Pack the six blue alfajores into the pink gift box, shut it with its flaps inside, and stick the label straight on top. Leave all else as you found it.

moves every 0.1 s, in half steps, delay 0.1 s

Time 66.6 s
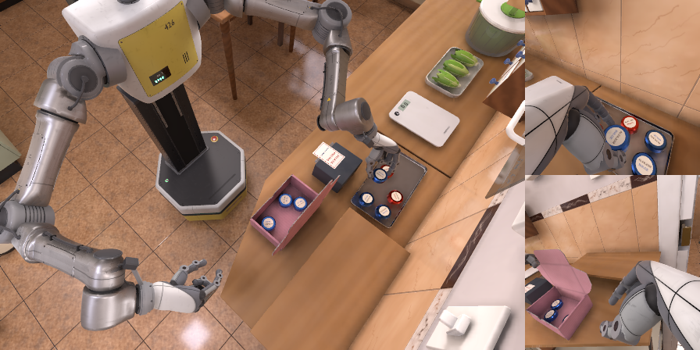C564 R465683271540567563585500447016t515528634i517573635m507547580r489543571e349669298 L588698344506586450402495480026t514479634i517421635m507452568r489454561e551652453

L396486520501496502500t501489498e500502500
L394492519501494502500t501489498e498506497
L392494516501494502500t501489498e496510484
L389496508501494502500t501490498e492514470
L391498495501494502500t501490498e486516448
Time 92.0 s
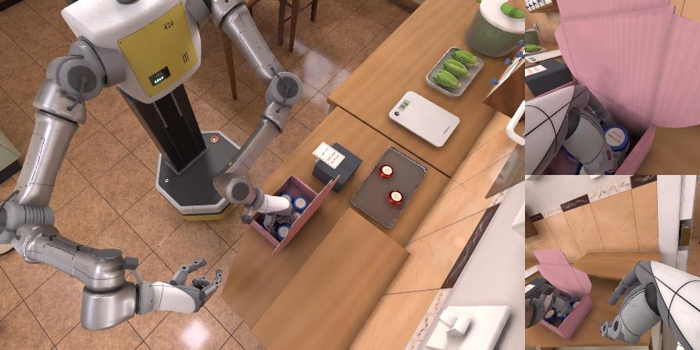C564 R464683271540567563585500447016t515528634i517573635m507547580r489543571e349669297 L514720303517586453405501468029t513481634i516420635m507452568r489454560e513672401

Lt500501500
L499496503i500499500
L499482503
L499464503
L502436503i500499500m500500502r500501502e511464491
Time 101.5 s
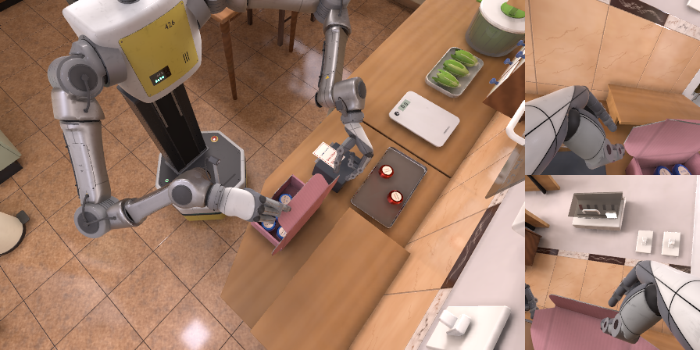C564 R508669307580560505554432450012t515531634i516571635m507547574r489545566e378700310 L557690339454565439420500560012t515469634i517430636m507452580r489457572e553649474

R449506479523500512500r500499504
R446524457529498514500
R449536444531498517500m500500501e432444470
R453540437532500516500m500500501e435436470
R460540438532500516500e446434471
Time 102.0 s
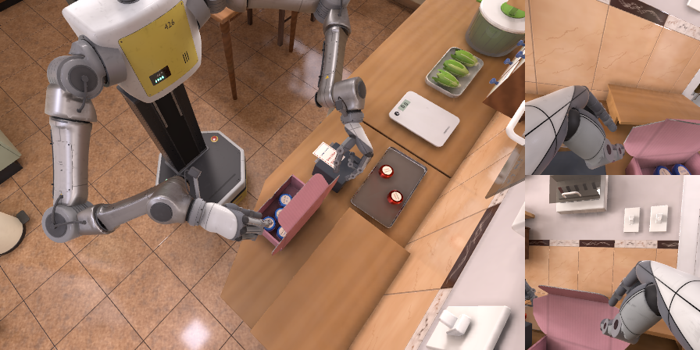C564 R496675298572566520562452438012t515531634i516571636m507547579r489544571e364690305 L557690339454565439420500560012t515469634i517430636m507452580r489457572e553649474

R471540441532500516500
R488538442531498517500
R504534442531498517500
R518532443531500517500
R532530447531502517500
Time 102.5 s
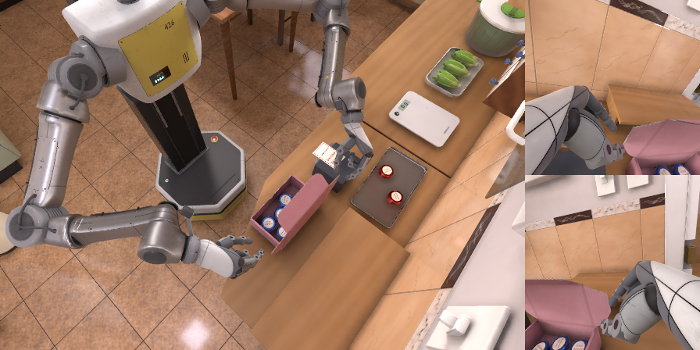C564 R492685283562567541567481429012t515530634i516571636m507547580r489544571e356674297 L557690339454565439420500560012t515469634i517430636m507452580r489457572e553649474

R536524459524500514500
R531516473518500511500
R517508486
R505500497502502503500
hold
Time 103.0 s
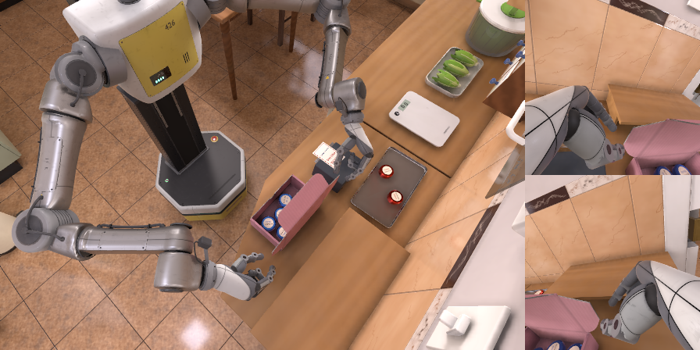C564 R499691275556564552568500427012t515530634i516571636m507547580r489544571e367667293 L557690339454565439420500560012t515469634i517430636m507452580r489457572e553649474

R499496503500500500500
hold
hold
hold
hold
R498498504
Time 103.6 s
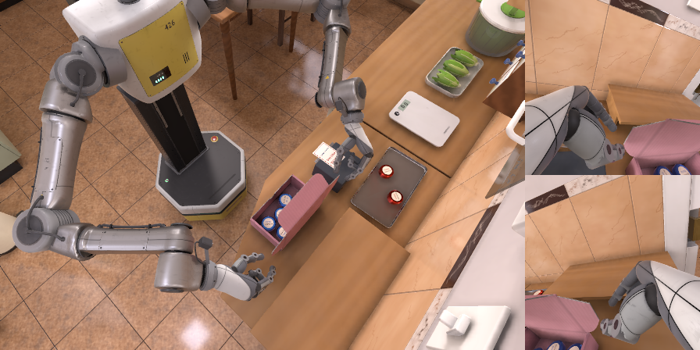C564 R499690275556564552568500427012t515530634i516571636m507547580r489544571e367667293 L557690339454565439420500560012t515469634i517430636m507452580r489457572e553649474

R499498505
hold
hold
hold
R502496508t500503500i500496500 L493498495t501497500i500504500e500498488
R508496514t501504500i501495500 L487498489t501495500i500506500e500502484
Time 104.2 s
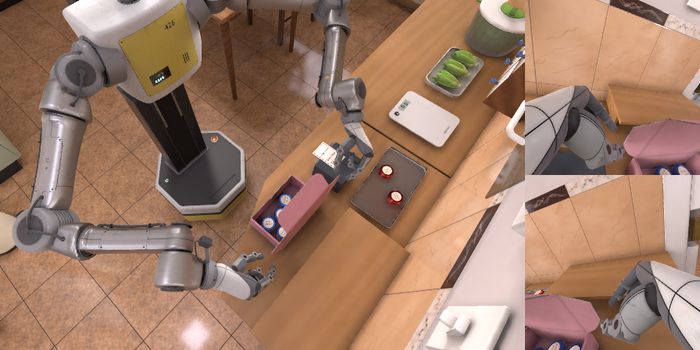C564 R499690275556564552568500427012t515531634i516571636m507547580r489544571e367667293 L557690339454565439420500560012t515469634i517430636m507452580r489457572e553649474

R517498522t501504500i501494500 L479500480i500506500e499510470
R523498528499502498500t501504500i501494500 L475500473498502501500t501496500i501506500e498514469
R520498528t500503500i500495500 L479498475t501496500i501506500e498514471
R514498520t500503500i500494500 L484498484i501506500e498512476
R507496512t500504500i500494500 L490498494t501496500i501506499e499504487
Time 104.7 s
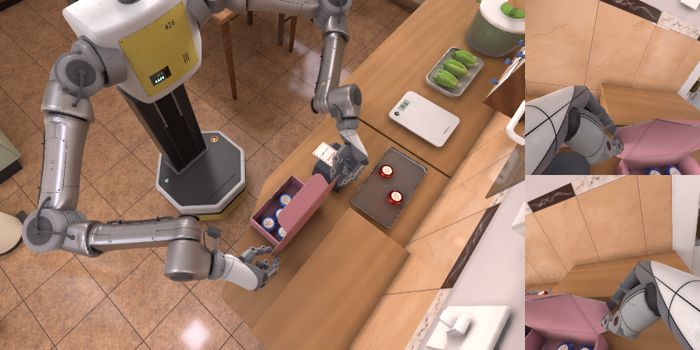C564 R504690281557564552567500426001t516537634i517561636m507547580r489544571e371670294 L552690333453564439421500561000t517462634i518440636m507452580r489457572e552651468

Ri501494500 Li500505499
Rt501504500 Lt501496501
Rt501504500 L498498501t500499500i500499500
Rt501504500 Lt501491496i502510496m500501499r500500498
R498498504t501508497i502488496m500500499r500500499 Lt502481492i504520491m500500496r500500497
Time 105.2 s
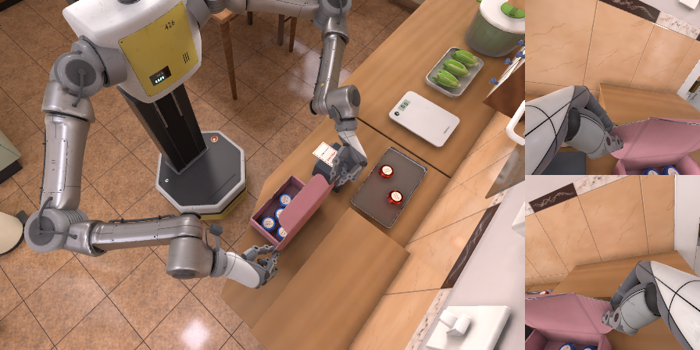C564 R504690281557564552567500426000t517541635i518557636m507547580r489544571e371670294 L551690333453564439421500561000t517459634i518444635m507453580r489457571e552651468

R496500505500506500500t502518492i504477490m500500497r500500497 L496498505500496500500t503474488i505527486r500500497
R493500508500512500500t503526488i506470485m500500496 L491498508500488500500t502475489i505525487m500500497r500500497
R488498516500520500500t503527488i505473486r500500497 L485498511500478500500t503474488m500500497r500500497
R486498520500528500500t503527488i505473486m500500497r500500497 L482498513499470498500t503475489m500500497r500500497
R488498523500534500500t503527488m500500497r500500497 L477498513499466498500t503475489m500500497r500500497
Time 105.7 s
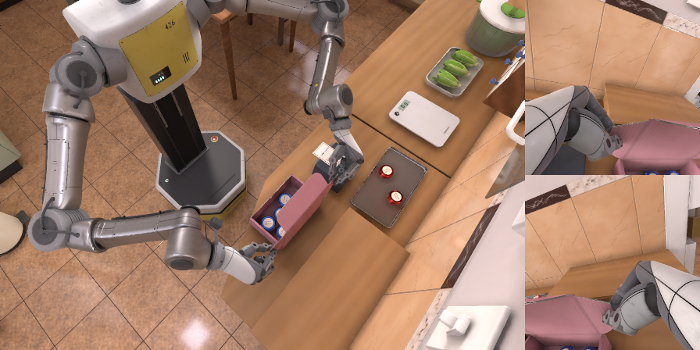C564 R502690283563564543557500418000t517542634i518554635m507547576r489544567e369677296 L550690334463564433413500549000t517458633i518446635m507452574r489457566e551659470

R489498525500536500500t503527488m500500497r500500497 L476498511500464500500t502475489m500500497r500499497
R492500526500536500500t503527488i505473486m500500497r500501497 L474498508500464500500t502475489m500500497r500499497e487540473
R495500528500536500500t503527488m500500497r500501497 L472498504498464501500t502475489m500500497r500499497e486536464
R498500529500538500500t503527488m500500497r500501497 L470500501498464501500t502475489m500500497r500499498e485534453
R499498531499538498500t503527488m500500497 L468500497500464500500t502475489m500499498
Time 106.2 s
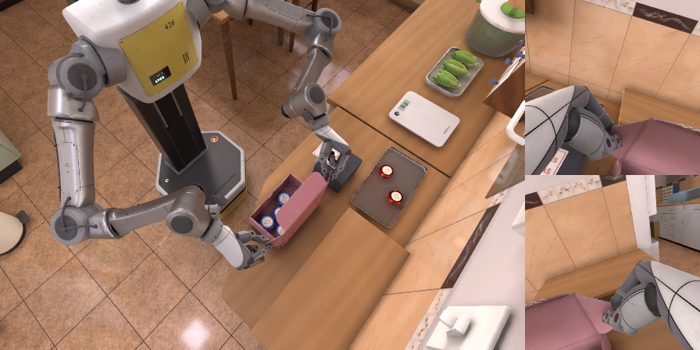C564 R500690287573565523530500405000t517542634i518554635m507547571r489545563e372689302 L546690336484564425402500521000t517457633i518445635m507452570r489455562e548668466

R503498533499536498500t503527488m500501498r500501498 L468500496500464500500t502475489m500499498r500498499
R504500535500536500500t503527488m500501498e557532527 L467498494500464500500t502475489
R508500534500534500500t503527488m500502499r499501499 L467498491500464500500t502475489
R511500535500532500500t503527488m500501499 L468498488502468499500t502475489
R512500530500524500500t503527488r500501500 L472500488502476499500t502475489
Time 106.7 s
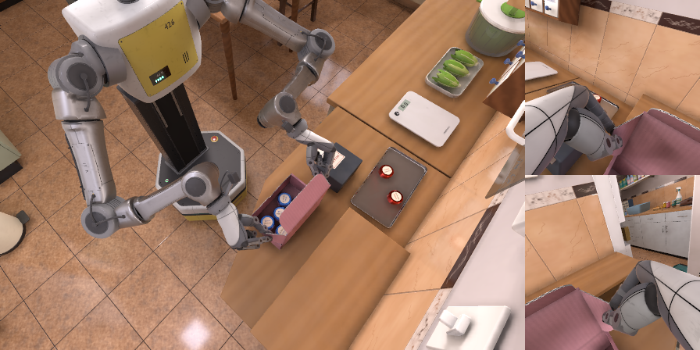C564 R500690292577564497497499400000t517542634i518554635m507549568r489546560e383699310 L540690335509564423401500489000t517458634i518445635m507451568r489453560e543676452

R511500524501516502500t503527488 L478500490500484500500t502475489e482506453
Rt503527488 L484500493500492500500t502475489
Rt503527488 Lt502475489
R503500505500498500500t503527488 Lt502475489
Rt503527488 Lt502475489
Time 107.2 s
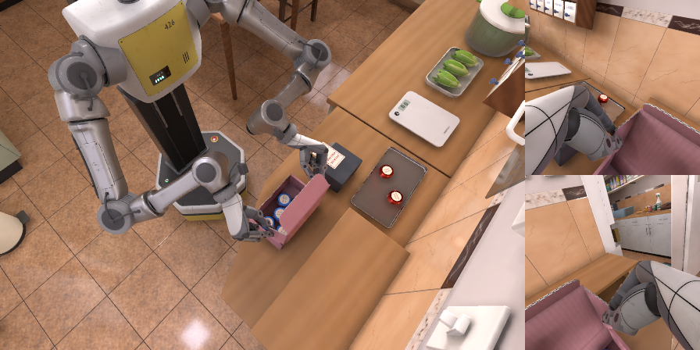C564 R502690295576564489486500401000t517542634i518555635m507549567r489547560e392702314 L537690334517564425403500477000t517458634i518445635m507451568r489453560e539679443

Rt502521491i504478490 Lt502480492i504520491
R502500508500496500500t500507498i501492498 L488498500500502500500t500493498i501507498
R504502511500492500500t500499500i500501500 L483498503500500500500t500501500i500500499
R506502515 L480500498i500500499
R508502518 L482500492i500501499
R511500519500494500500t500501499i500501500 L484498488500506500500t500500499i500501500
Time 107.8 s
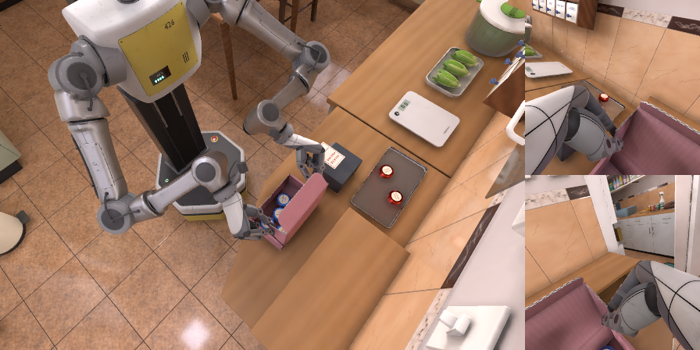C564 R502690297576564491489500401000t516538635i518556636m507549567r489547560e391702314 L534690334518564425403500477000t517460634i517441635m507451568r489453560e538680441

R512500521500490500500t500500499i499507501 L484498488500508500500t500502499i500500499
R514500520500486500500t500497499i499511499m500499504r500499503e499494494 L483500487500512500500t499505500i499495499m500501503r500501503
R513500518500484500500t499494499i498516497m500498507r500497506e495492491 L486500487500516500500t498509500i499491498m500501505r500501506
R510500513500482500500t498490499i498523497m500499508r500497507e490490490 L490498490500518500500t498513500i499488498m500501508r500501506
R506500510500480500500t498489500i498523497m500500503r500498507 L492498493500518500500t498512500i500485498m500501507r500501506
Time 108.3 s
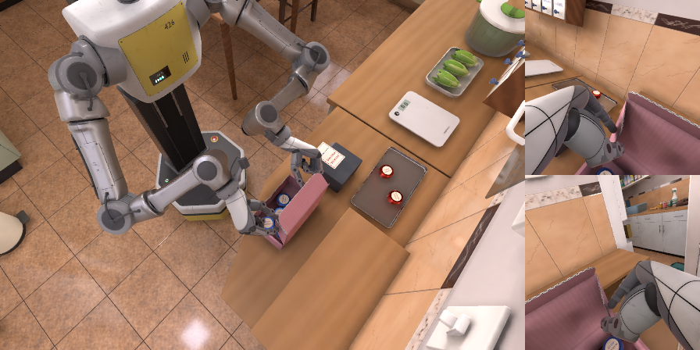C564 R505690301577564499498500400011t515531634i516569634m507547573r489545565e392701313 L531690330511564424401500486011t515469634i516431635m507453572r489454565e538679440

R500498509500478500500t498490500i500520497m500500502 L492498498500522500500t498510500i500485499m499499504r500502504
R495498507502476499500t498491500i501515497m500500505r500500503 L493498504500524500500t499509500i501485499m499500504r500502504e519484533
R488498502500474500500t499490500i502512499 L499498514500526500500t499509500i501485499
R480498498500472500500t498490500i501510500 L501498522500528500500t498510500i501486500
R473496490500470500500t498492500i501506501 L506498531501530502500t499509500i501488500m500500501
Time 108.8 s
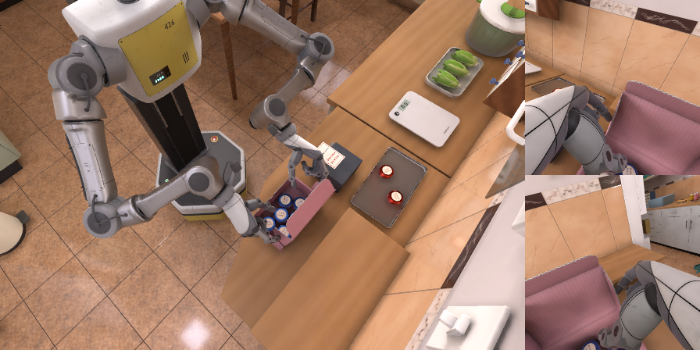C564 R505691303575564515519500402042t513515634i516599631m507547580r489543571e384699310 L529690331496565424400501506040t513485634i517405633m506453579r489457571e542676447

R470496485500470500500t499496500i501502502 L512498532498530501500t499505500
R472498479500470500500t500499500i500493503e436454469 L521498532498532501500i500502502
R473498474500468500500t500501500i499489503 L524498530500534500500i499509502
R478498469500466500500i499490502 L529498527500534500500i499509502e521454564
R482498469502468499500i500494501 L529498523500532500500i499506501
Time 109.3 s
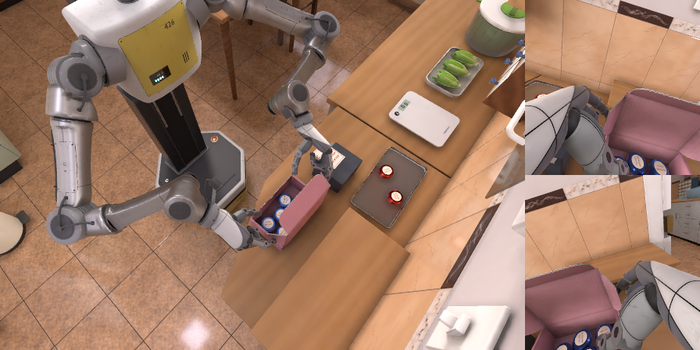C564 R497691298567565537549500413044t512510634i516594635m507547580r489543571e366686301 L533690339472565429407500537047t512492634i516404635m506453580r489457571e548668469

R485496474506484499500 L522494515499524498500
R489498481510500501500 L513492506497518495500i500501500
R488502479516510504500 L509490504495518487500
R486502471524516505500 L513488502495522482500
R486502467527520507500 L515488503494528481500
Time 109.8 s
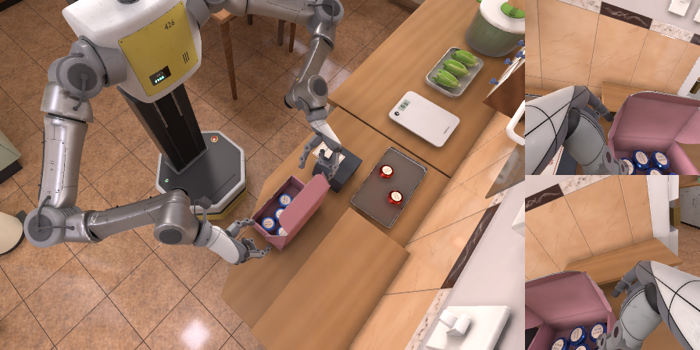C564 R494691291566560545549511414042t512511634i516591635m507547580r489543571e361680299 L537689341464566434417509555046t512492634i516406636m506453580r489457571e550662475

R485504465530522508500 L515486503493530479500
R487504466529522506500 L517486502494530478500
R488504468529522506500 L516486500494528478500
R493504467528522509500 L514486501493528479500
R498502469528522509500 L514486501493530479500
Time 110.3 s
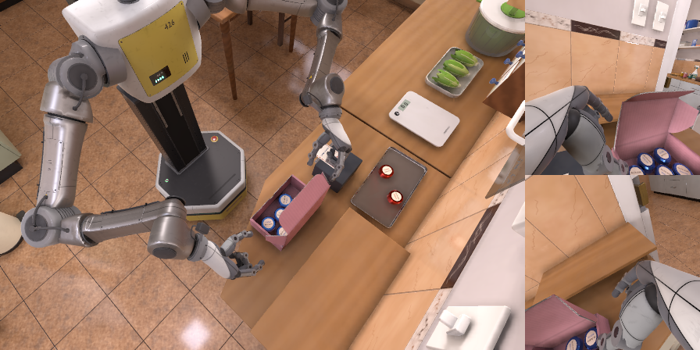C564 R492692283571553547533535412042t512511634i516591635m507547580r489543571e361679298 L541686341461570440435525572046t512492634i516406635m506453580r489457571e551655477

R505504472529522506500 L515486498495530480500
R512502472529520506500 L516486496494530478500
R517502477529520506500 L514488492493530479500
R523502484527522507500 L514488492493528479500
R529504498527522507500 L512488489495528480500
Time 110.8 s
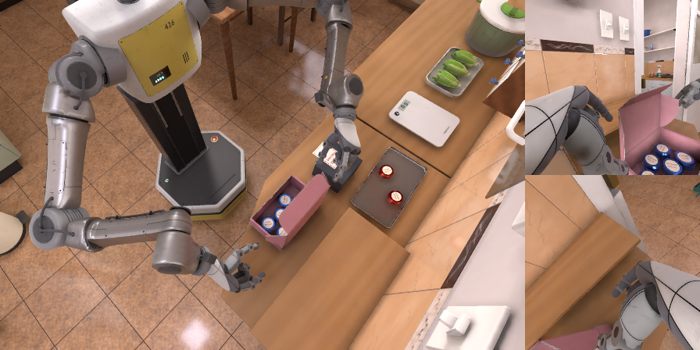C564 R495693275577544546512562422042t512511634i516591635m507547580r489543571e369678297 L545683339459575447466541585046t512492634i516406635m506453580r489457571e553642473

R530504508526520508500 L511488487495530480500
R526504513520514507500 L510486485494530478500
R519502512514510504500 L506486483494530478500
R509500508 L501486478494528478500
L494486473494528478500e494488441
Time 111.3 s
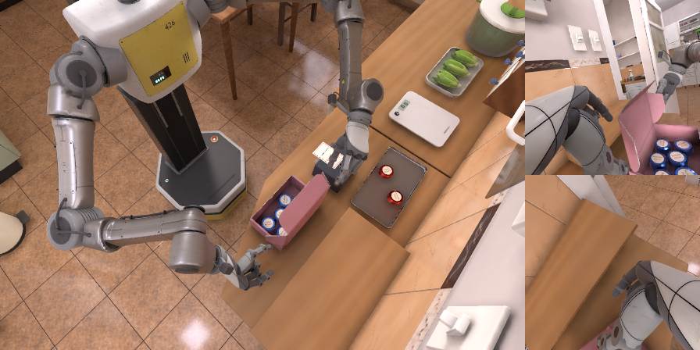C564 R502694277580540544500574432042t512511634i516591635m507547580r489543571e377679297 L548681335461580454495549587046t512492634i516406635m506453580r489457571e554632464

Re503494498 L488486470495528480500
L483488470496526481500
L483488475496520484500
L487492485497514490500
L492492493
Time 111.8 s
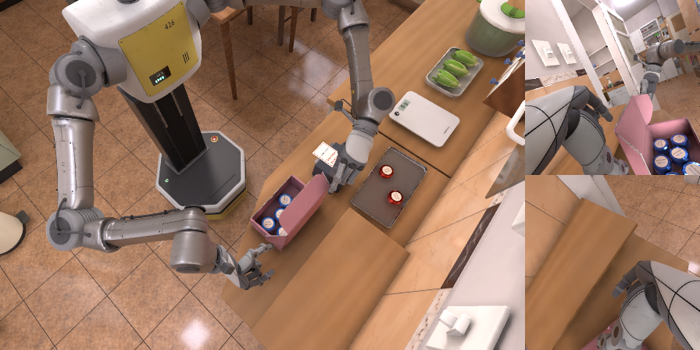C564 R502694277580540544500574432042t512511634i516591635m507547580r489543571e377678297 L545679328465584458522551583046t512492634i516406635m506453580r489457571e552628452

L496496500499502498500
L499498503
hold
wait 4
L500498504
hold
